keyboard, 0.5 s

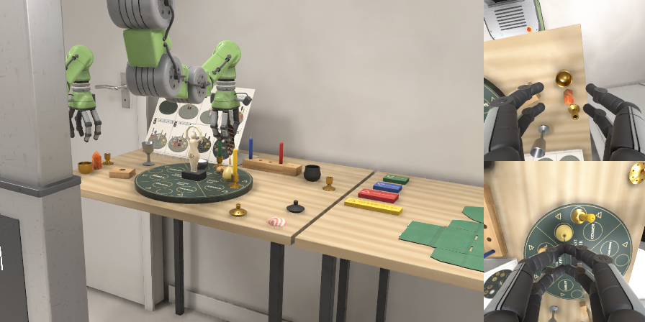R -46 403 1742, 0 100 0, -51 0 -86, 0, tips 18 -4 146, 18 7 146, -18 6 146, -18 -4 146. L -525 431 1863, 0 100 0, -76 0 65, 64, tips 18 40 147, 18 -40 147, -18 -40 146, -18 40 146. Base. Camera 563, 0 27 96, 100 -1 0

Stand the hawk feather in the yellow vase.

R> d1 f1 thumb 0 -3 2 index 0 4 3 middle 0 4 3 ring 0 -4 3 L> f6 x2 thumb 0 -1 0 index 0 2 0 middle 0 2 0 ring 0 -2 0
